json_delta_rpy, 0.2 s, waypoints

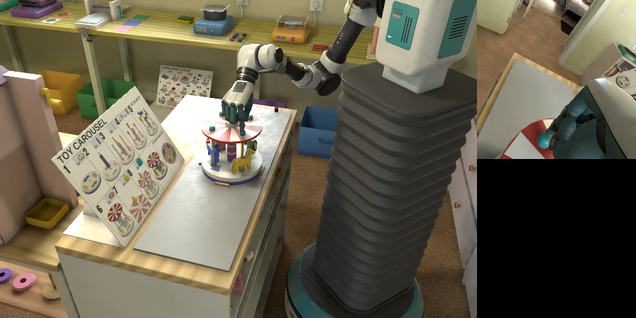R 441 -192 995, 12 20 -97, 82 53 21, 0, tips 21 44 80, 18 46 124, 6 43 74, -10 40 67, -22 38 60. Base. Camera 986 742 1652, -41 -71 -58, -87 50 0

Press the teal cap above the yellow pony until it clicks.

{"arm": {"position": {"x": -2.0, "y": -2.5, "z": 7.9}, "rotation": {"roll": -0.4, "pitch": 1.3, "yaw": 0.0}, "thumb": {"thumb_x": 0.0, "thumb_y": 0.6, "thumb_z": 0.1}, "index": {"index_x": -1.1, "index_y": 5.4, "index_z": 2.1}, "middle": {"middle_x": 0.0, "middle_y": 0.0, "middle_z": -0.1}, "ring": {"ring_x": 0.3, "ring_y": -0.3, "ring_z": 0.2}, "little": {"little_x": 0.1, "little_y": 0.0, "little_z": -0.1}}}
